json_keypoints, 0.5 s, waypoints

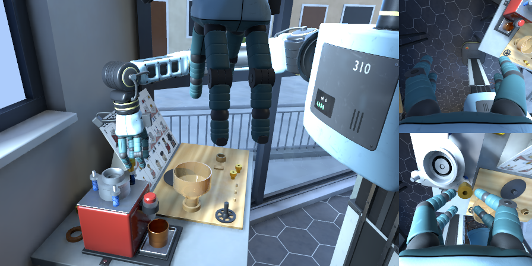R 500 -234 228, -10 2 -99, -17 -99 0, 31, tips 18 -24 131, 19 24 131, -19 24 131, -19 -23 131. L 383 152 506, 0 0 -100, 0 -100 0, 112, tips 19 66 131, 19 -66 131, -19 -66 131, -19 66 131. Base. Camera 460 435 605, -17 -89 -42, -98 17 3
{"right": {"points": [512.0, -236.1, 347.2, 503.9, -208.7, 227.9, 495.3, -259.0, 227.8], "thumb": [18.3, -23.6, 131.3], "index": [18.6, 23.7, 130.8], "middle": [-18.6, 23.5, 131.1], "ring": [-18.6, -23.3, 131.1]}, "left": {"points": [382.9, 151.9, 626.1, 382.8, 86.0, 506.1, 382.6, 217.7, 506.0], "thumb": [18.6, 66.1, 131.0], "index": [18.6, -66.1, 131.1], "middle": [-18.6, -66.1, 131.1], "ring": [-18.6, 66.1, 131.0]}, "base": [0.0, 0.0, 0.000]}

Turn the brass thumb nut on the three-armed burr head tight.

{"right": {"points": [515.3, -242.1, 347.3, 486.5, -243.2, 228.0, 533.3, -263.5, 227.9], "thumb": [18.3, -22.5, 130.0], "index": [18.6, 22.9, 130.7], "middle": [-18.6, 23.1, 131.2], "ring": [-18.6, -22.2, 131.0]}, "left": {"points": [382.5, 151.8, 626.2, 382.5, 85.8, 506.3, 382.3, 217.5, 506.1]}, "base": [0.7, 0.4, 0.000]}
